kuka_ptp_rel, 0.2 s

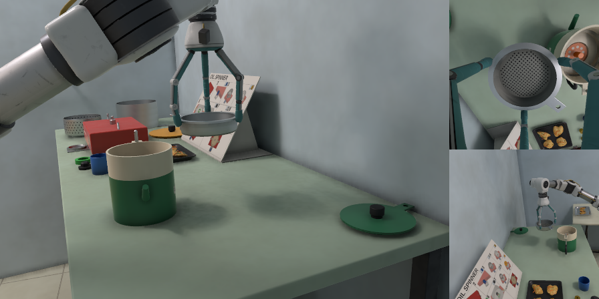R joints 142 23 -97 69 -66 105 98, 652 -46 206, 1 0 -100, -65 76 -1, 135, tips 0 -72 199, 64 38 200, -65 38 200. Torso joints 109. Base. Camera 350 -849 342, 37 90 -24, 92 -40 -4

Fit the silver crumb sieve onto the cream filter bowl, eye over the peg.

PTP_REL {A1 3.01, A2 1.76, A3 0.83, A4 6.79, A5 3.78, A6 0.28, A7 16.89}
GRIP(121.0)
